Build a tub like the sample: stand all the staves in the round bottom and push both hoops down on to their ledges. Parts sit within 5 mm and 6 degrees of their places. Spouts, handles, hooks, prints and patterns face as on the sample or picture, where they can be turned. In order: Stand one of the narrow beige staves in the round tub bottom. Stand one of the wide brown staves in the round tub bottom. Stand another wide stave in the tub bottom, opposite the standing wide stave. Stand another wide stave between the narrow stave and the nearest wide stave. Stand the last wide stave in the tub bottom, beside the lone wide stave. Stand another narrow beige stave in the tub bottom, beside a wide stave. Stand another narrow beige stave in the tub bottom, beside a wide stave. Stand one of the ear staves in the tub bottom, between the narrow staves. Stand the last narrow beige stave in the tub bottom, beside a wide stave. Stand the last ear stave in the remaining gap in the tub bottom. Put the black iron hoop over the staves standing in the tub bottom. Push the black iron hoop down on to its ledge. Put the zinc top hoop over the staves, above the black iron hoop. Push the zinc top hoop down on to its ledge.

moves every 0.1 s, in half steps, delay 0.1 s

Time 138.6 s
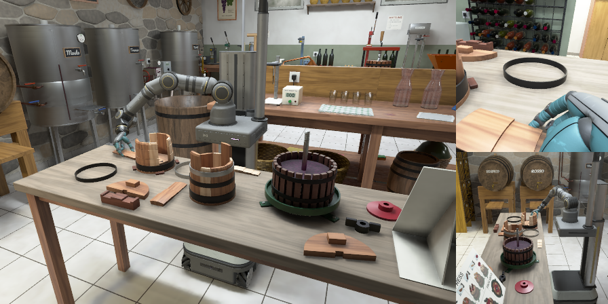C521 R377622574555576465446500416032t513508604i513569605m506537555e427543614

R515410485520502503500
R526392472530502504500
R537384464533502507500
R542386457534502509500
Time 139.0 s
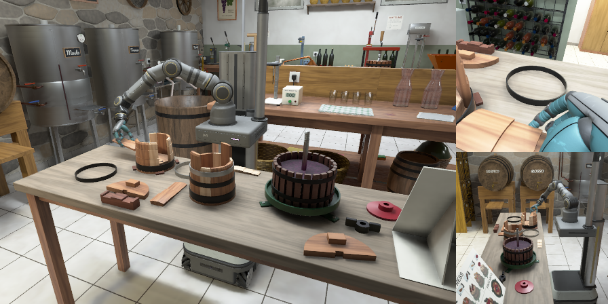C521 R380605571553581475445511417032t513508604i513569605m506537553e432527610

R548390454535502511500
R552392449537502510500
R556398447537500514500
R559404445538500516500
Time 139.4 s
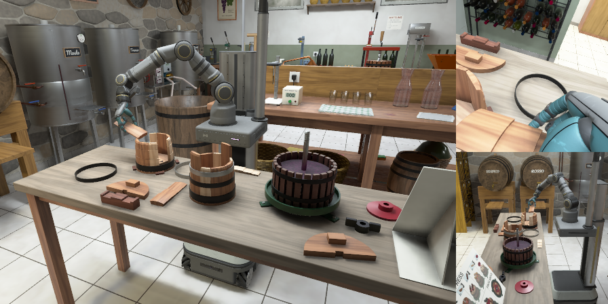C521 R389585563547588494442525422032t513508604i513569605m506537553e448507601

R561416444538500520500
R561426444536500521500
R559438445536500524500
R559448445533498528500
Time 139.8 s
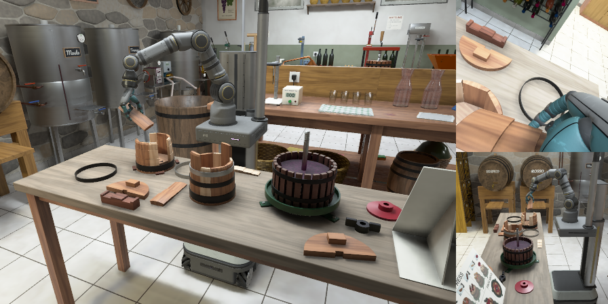C521 R400570554534593516438535430031t513508604i513569605m506537553e466497597

R560458447532498530500
R561468449531496531500
R559480450527496533500
R559490450525494534500
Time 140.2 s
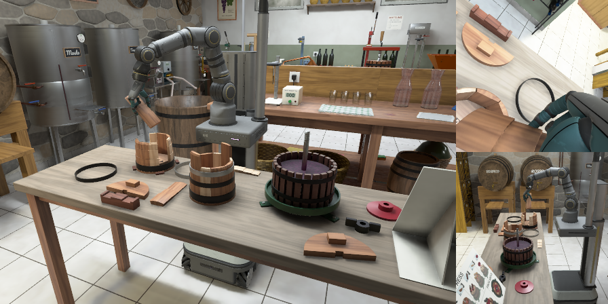C521 R411563544515592536432536436032t513508604i513569605m506537553e477493597

R560500452522492536500
R558510453520492537500
R558520455518490538500
R556530456518490538500
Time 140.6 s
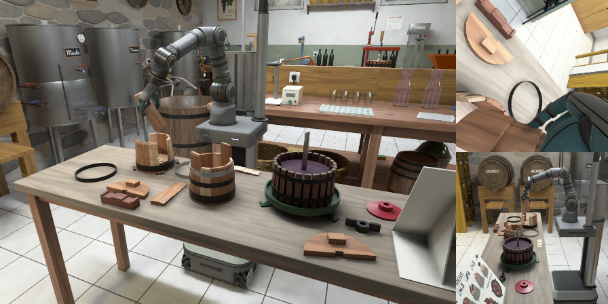C521 R421563537495588547428529437031t513508604i513569605m506537553e483492596

R555542459516488539500
R553554460514486538500
R552568465512486539500
R546580468512486539500
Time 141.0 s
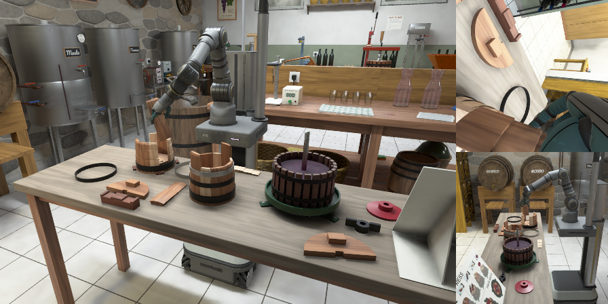C521 R432571528467576555427516433031t513509604i513569605m506537553e485494590

R538586477511486537500
R526584486508486532500
R511568499505488527500
R498548505503492519500
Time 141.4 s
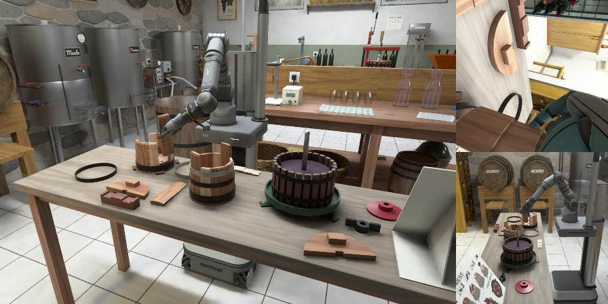C521 R438586524445562556431504428031t513509604i513569605m506537553e488500577

R494526506
R496510505
hold
R498498501500500500500
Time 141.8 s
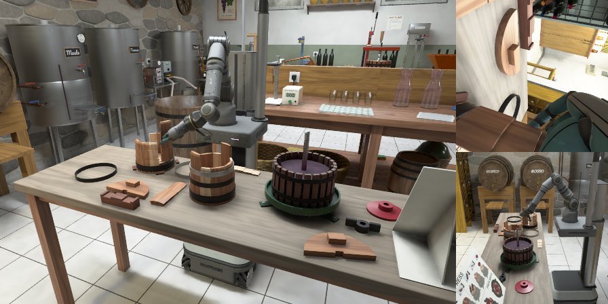C521 R437591525440558555433500426031t513509604i513569605m506537553e489503572

hold
R498498501
R490502507502500504500
R483504516505500504500
R480510518505500504500
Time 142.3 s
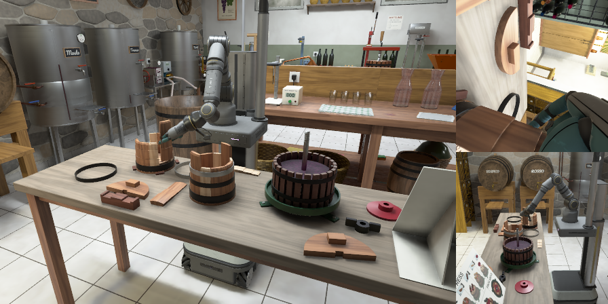C521 R436591526439557555433500426031t513509604i513569605m506537553e489503572

R483514514505500504500
R490516507
R496518505
R498518501
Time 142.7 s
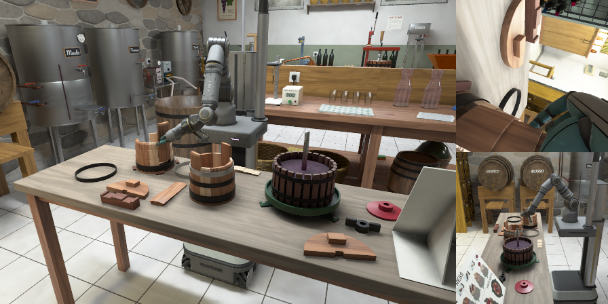C521 R434594528438554557433500426031t513509604i513569605m506537553e488504570

R498518501
R498520501499498498500
R496522502498500496500
R496522505494500494500
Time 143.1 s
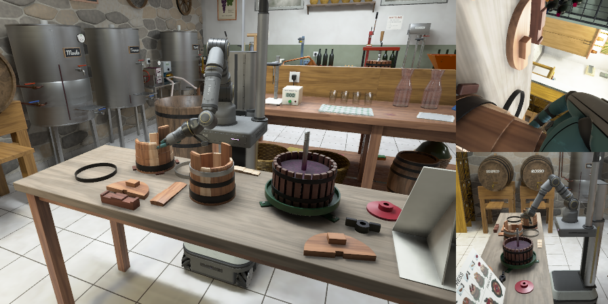C521 R434598529438555556433500426031t513509604i513569605m506537553e488506568

R496518505494500494500
R496514505494500494500
R495512503495500496500
hold
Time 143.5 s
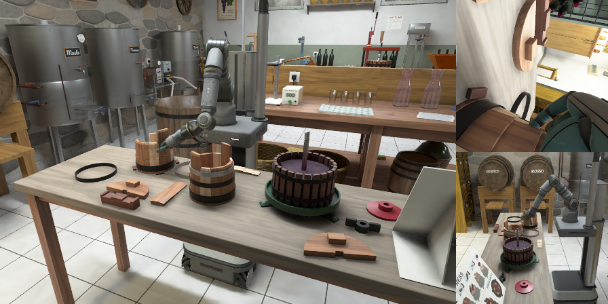C521 R433601529440559555433501426031t513508604i513568605m506537553e488507568

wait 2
Rt500513499i501487499m500501500
Rt500505500i500496500
Rt500499500i500501500m500499500
Rt500499500i500501500m500499500
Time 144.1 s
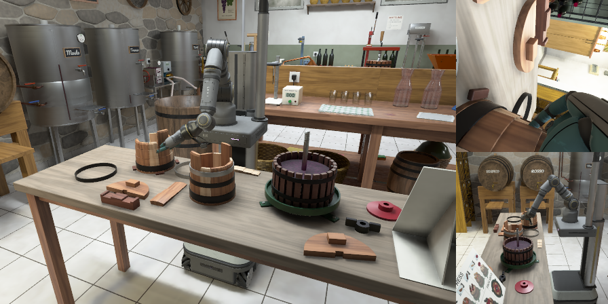C521 R433602529441559554433500426033t513508604i513569605m506538553e487507568

Rt500498500i500501500
Rt500498500i500502500
Rt500497500i500503500
hold
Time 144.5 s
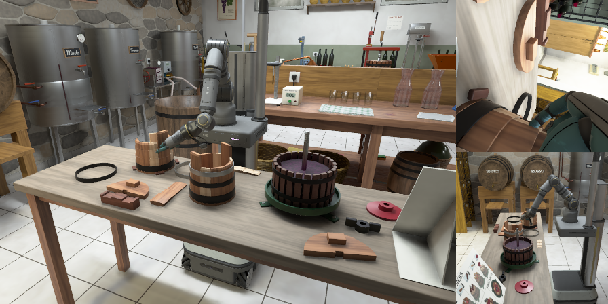C521 R433602529441559554433500426036t513505604i513572605m506537553e487507568

Rt500499500m500500503
R501498497m500500505
R506496494
R526488481m500500504
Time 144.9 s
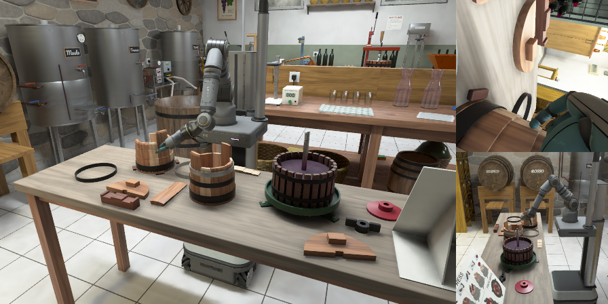C521 R433602529441559554433500426038t513504604i513573605m506536556e487507568

R552480470t499501500m500500503
R583484478m500500503
R606494498m500500503
R620502512
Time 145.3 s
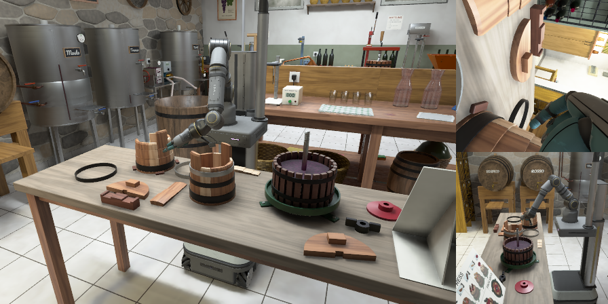C521 R444599525441560554433500426038t513504604i513574605m506536560e490506568

R624506515
R625508512501498497500
R624508510502496495500
R624506510501494493500
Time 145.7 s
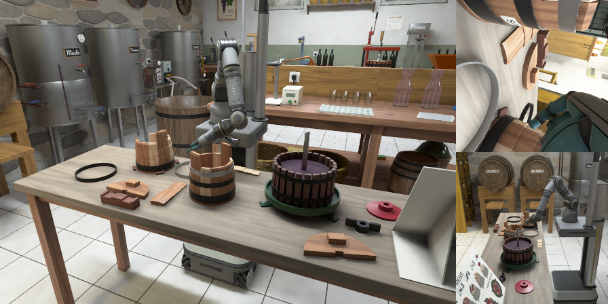C521 R468600528440560553434501425037t513505604i513574605m506536562e498506568

R623506509501492493500
R623508509498490492500
R624508506498490492500
R624508506497488490500
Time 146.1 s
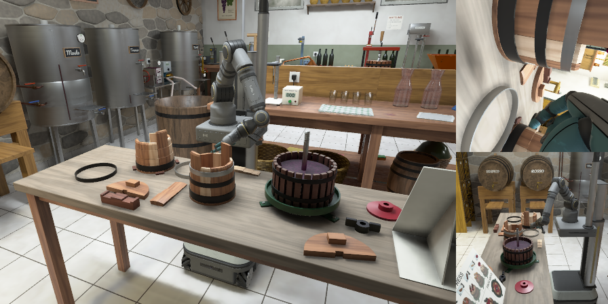C521 R492602530440563550438503421037t513505604i513574605m506536562e505508569

R624508503496486488500
R624508501494484489500
R624508501492482489500
R621508501490482490500
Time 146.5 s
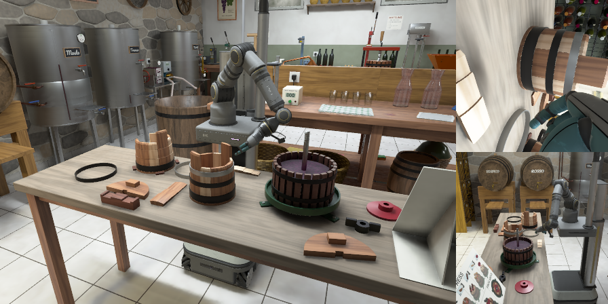C521 R516604530440568542446504416037t513505604i513574605m506536562e514511568

R615508499488482491500
R594512497489486492500
R568516495492488493500
R537512496495492496500
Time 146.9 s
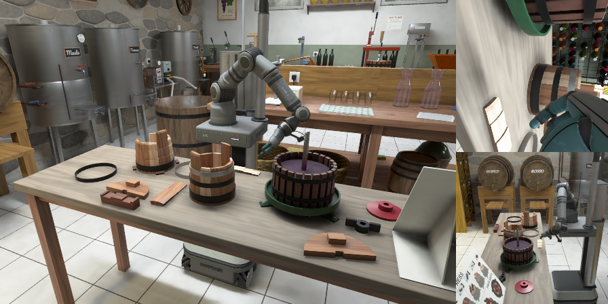C521 R536606529440574531456501410037t513505604i513574605m506536562e523516569

hold
hold
hold
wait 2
R496498500
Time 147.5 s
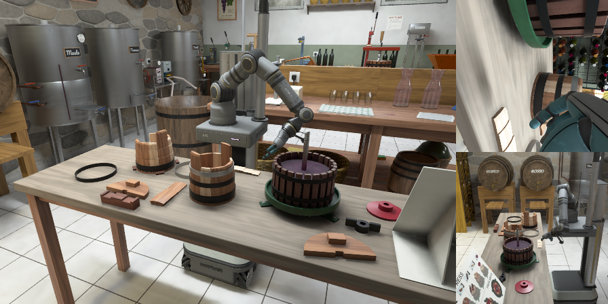C521 R539607529440575528458500409037t513505604i513574605m506536562e525518569

hold
R496500500
hold
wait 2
R473510492t500505500i500496500
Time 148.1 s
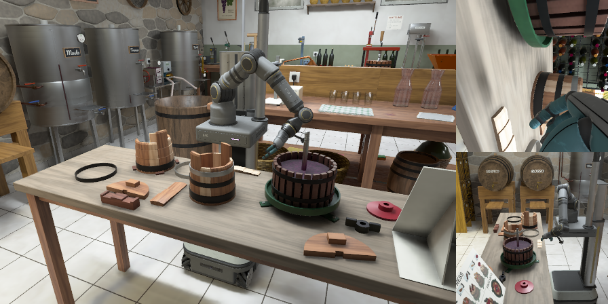C521 R539607529440575528458500409037t513505604i513574605m506536562e525517569

R447522481
R424534473t500505500i500496500
R420540470499502498500t500504500i500496500e472506477
R438548477t500501500i500499500
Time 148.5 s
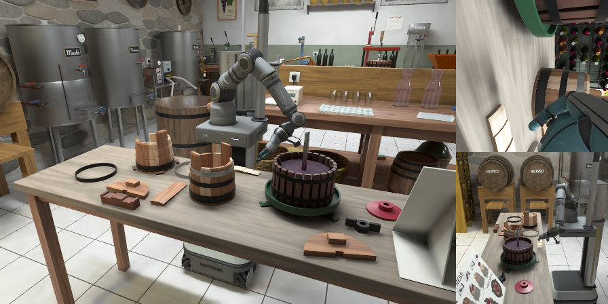C521 R529612525440575528458500409031t513509604i513570605m506536562e522517568

R461552487t500504500i500495500
R484546495t500499500i500501500
R493536499t500499500i500501500
R497520499
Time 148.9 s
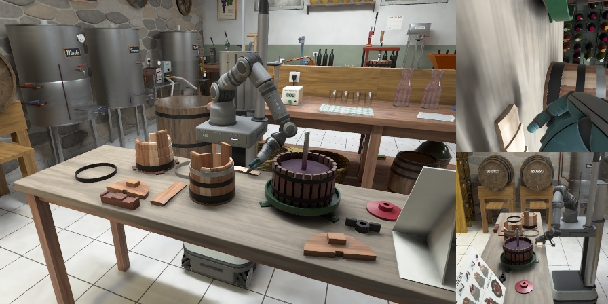C521 R523621523440575528457500410028t513511604i513567606m506536562e520521563

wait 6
R500498500
hold
hold
hold
Rt500505500i500495500
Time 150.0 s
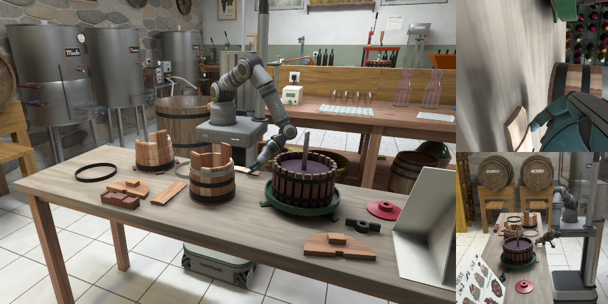C521 R523622523441575528457500410029t513510604i513569605m506536562e521523563

hold
Rt500505500i500495500
Rt500504500i500495500
Rt500504500i500495500
Rt500504500i500494500
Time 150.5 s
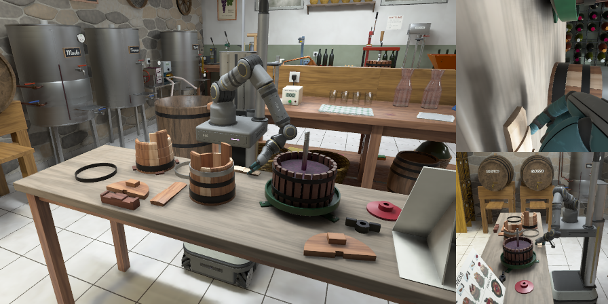C521 R523622523441575528457500410022t513515604i513563606m506536562e521523563

Rt500499500i500498500
Rt501506499i501493498
Rt501513498i502487497m500500498
Rt501518496i502484496m500500497
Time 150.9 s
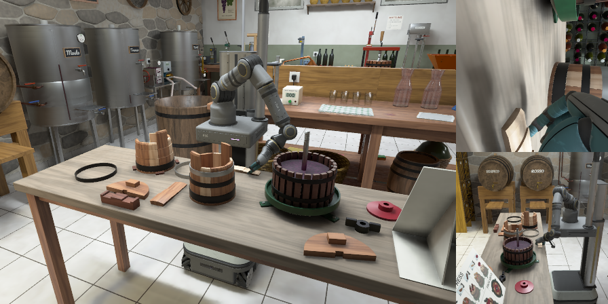C521 R523623523441575528457500410019t513516604i513559605m506536562e521523563

Rt501517496
Rt501518496i502484496m500500497
Rt501517496m500500497
hold
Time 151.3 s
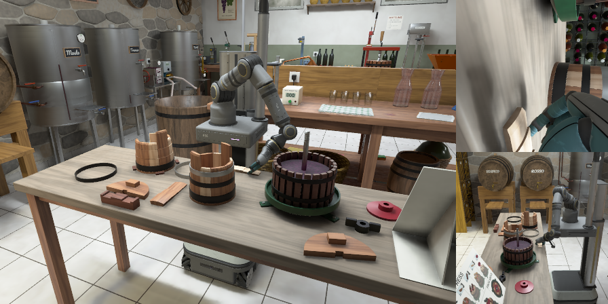C521 R523623523441575528457500410017t513518604i513559605m506536558e521523563

Rm500500497
hold
R496484502
R494456501503502496500m500500498
R481430503505506488500
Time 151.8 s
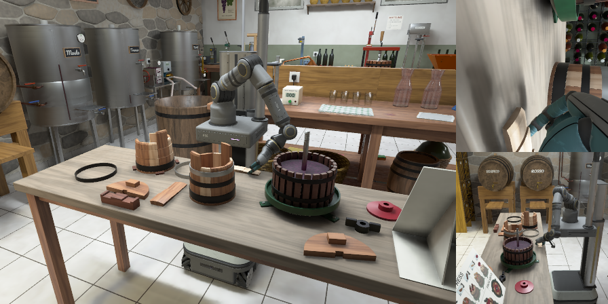C521 R523622523440575528457500410017t513518604i514559605m506536555e521522563

R462418505509510475500
R440416507511514467500t502516496m500501499
R423416510513516461500
R414418513513516461500
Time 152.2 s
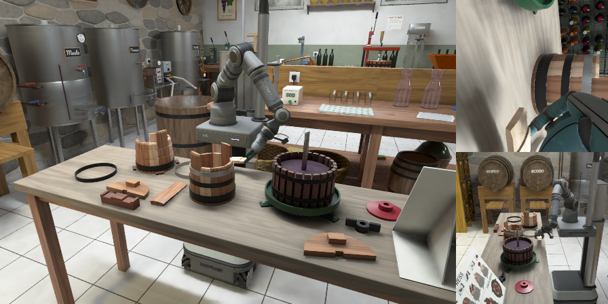C521 R517608524453581535453510412017t513518604i514559605m506537553e510509569

R407420514513516461500
R404426516510516460500
R399432516510516460500
R398438517509514459500
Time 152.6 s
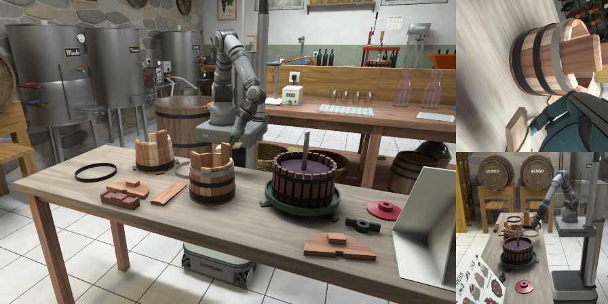C521 R501594527479587545450530419018t513518604i514559605m506537553e496496584

R398442517508512459500
R396446518505512459500
R394452519504510457500
R391458520501510456500
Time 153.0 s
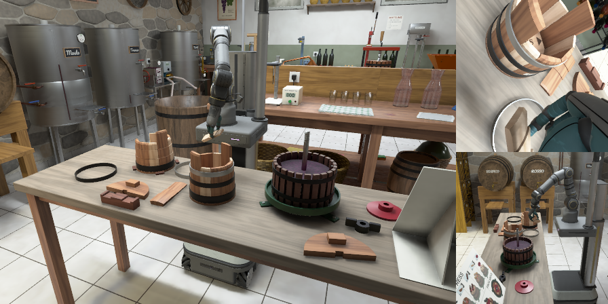C521 R485584530503587550452545424018t513518604i514559605m506537553e490492597

R389462521498508458500
R384466522493508458500
R383472522491508457500
R379478524487506459500
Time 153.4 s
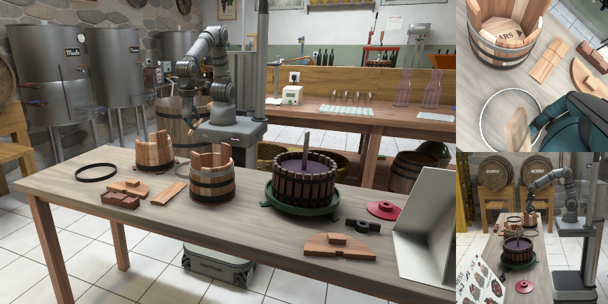C521 R466576533530582548462557427018t513518604i514559605m506537553e485492598

R377484525484504461500
R376492526478504464500
R376500526475504466500
R377506525469504469500
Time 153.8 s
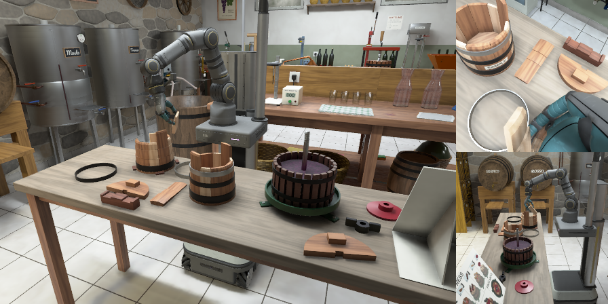C521 R441571538555574538476558422018t513518604i514559605m506537553e473496592

R380514526467502472500
R384522526464502476500
R387530527461502478500
R393538526460502481500
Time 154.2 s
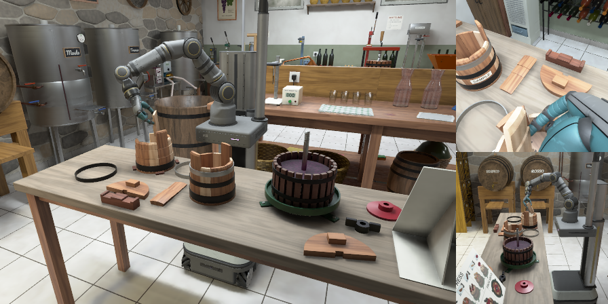C521 R419573542570568522484545412018t513518604i514559605m506537553e454506590

R400546525459502483500
R412552522460504485500
R426558519459504488500
R449558514462504489500
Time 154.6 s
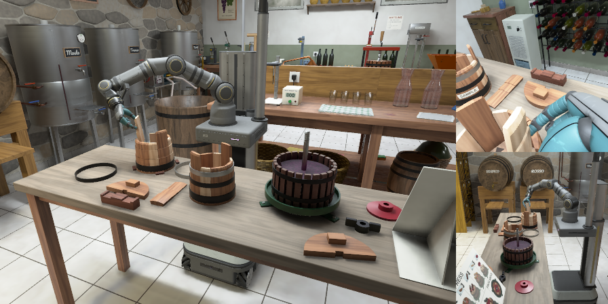C521 R400581546578563504487522403018t513518604i514559605m506537553e436526593

R477550508467502493500
R495534503477502494500
R503516501
hold
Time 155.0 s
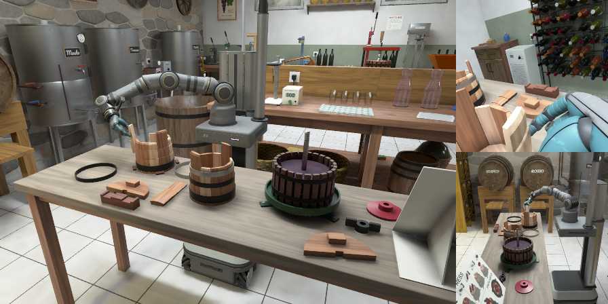C521 R393590548581557490486501401018t513518604i514559605m506537553e429541598

hold
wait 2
R501500497
R504500498
hold
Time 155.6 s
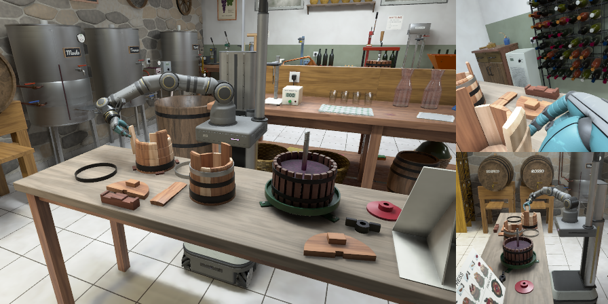C521 R394591548582557489486500401018t513518604i514559605m506537553e429542598

hold
hold
R508502493
R516504487503502501500
